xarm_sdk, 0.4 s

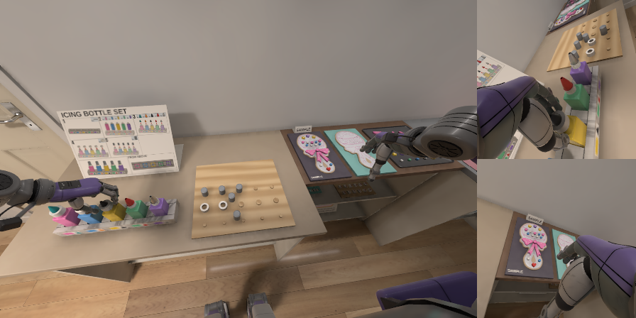R 332 -450 1062, 0 0 -100, 88 -48 0, 96, tips 15 -12 123, 21 106 124, 4 106 125, -13 107 122. L 381 385 942, 0 1 -100, -58 81 1, 39, tips 16 -20 124, 24 -73 125, 6 -74 125, -10 -41 63. Base. Camera 84 -12 1430, 65 -10 -75, -15 -99 0
right.set_servo_cartesian([331.8, -449.7, 1062.0, -179.8, -0.2, 61.2])
right.set_gripper_position(850)
right.move_thumb(15.0, -12.1, 123.1)
right.move_index(21.1, 105.7, 124.2)
right.move_middle(4.0, 106.3, 125.3)
right.move_ring(-12.5, 106.7, 121.6)
left.set_servo_cartesian([380.7, 384.8, 941.6, 179.4, 0.1, -144.4])
left.set_gripper_position(342)
left.move_thumb(15.5, -19.9, 124.0)
left.move_index(24.2, -73.3, 125.3)
left.move_middle(6.2, -73.6, 125.3)
left.move_ring(-10.2, -40.9, 63.3)
base.move(0.0, 0.0, 0.0)

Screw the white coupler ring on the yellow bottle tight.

right.set_servo_cartesian([332.2, -449.8, 1061.9, -179.8, -0.1, 61.2])
right.move_thumb(14.9, -12.0, 123.1)
left.set_servo_cartesian([380.3, 384.3, 941.6, 179.8, 0.2, -115.7])
left.move_thumb(15.8, -19.5, 124.1)
left.move_index(24.2, -72.6, 125.2)
left.move_middle(6.2, -72.9, 125.2)
left.move_ring(-10.2, -40.5, 65.2)
